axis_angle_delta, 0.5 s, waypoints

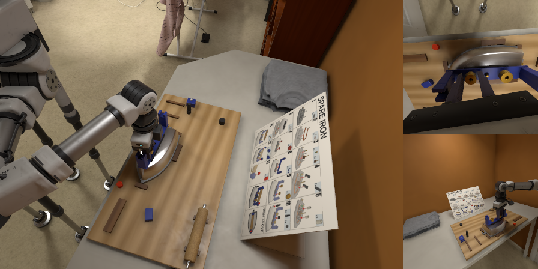R 565 -12 114, 0 0 -100, -16 99 0, 33. Base. Camera 786 -374 752, -10 59 -80, 96 27 7

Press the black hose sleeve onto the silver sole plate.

position: 0.8 4.9 6.0; rotation: 0.03 -0.10 0.99 1.0
base: 0.0 0.0 0.0
